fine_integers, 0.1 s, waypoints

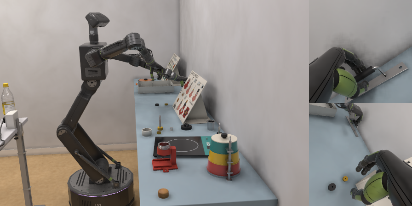R 457 -24 209, 1 0 -100, 80 60 1, 38, tips 15 20 124, 24 73 126, 6 74 126, -10 41 66, -21 39 59. L 748 309 46, 39 1 -92, -92 2 -39, 19, tips 15 -30 124, 24 -64 125, 7 -64 125, -10 -40 65, -21 -39 59. Base. Camera 313 -2409 664, 5 96 -26, 100 -6 -3
45701,-2436,20859,14071,27961,35,3822,1519,2003,12423,2389,7297,12572,581,7353,12554,-953,4053,6627,-2144,3925,5933,74806,30924,4594,-19759,20134,-3997,1922,1521,-3012,12366,2368,-6437,12501,655,-6430,12465,-989,-4019,6501,-2101,-3901,5906,0,0,0

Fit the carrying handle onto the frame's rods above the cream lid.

45684,-2387,20858,14070,27963,32,3870,1514,2017,12422,2392,7291,12574,580,7444,12553,-953,4052,6632,-2085,3953,5859,74858,31013,4692,-19762,20136,-3995,1175,1534,-3422,12381,2373,-5867,12530,656,-6163,12500,-991,-4019,6596,-2143,-3902,5984,-1,43,1
